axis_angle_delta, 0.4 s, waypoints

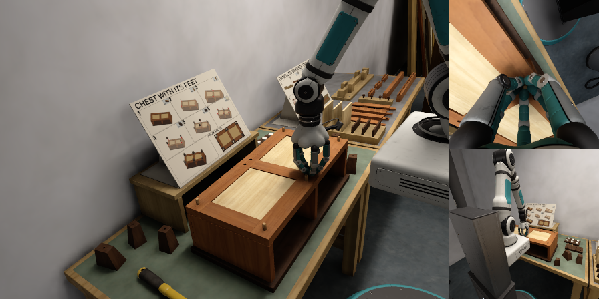R 366 112 928, -4 1 -100, -11 99 2, 9, tips 0 -11 146, 13 -4 147, 8 11 148, -7 10 147, -10 -3 148. Base. Camera -43 878 1457, 63 -63 -46, -74 -66 -11

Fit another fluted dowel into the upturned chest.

position: 0.0 0.0 0.0; gripper: 2.6; thumb: 0.0 -0.9 0.0; index: 0.8 -0.3 -0.1; middle: 0.5 0.6 -0.2; ring: -0.6 0.7 -0.1; little: -1.0 -0.4 -0.2
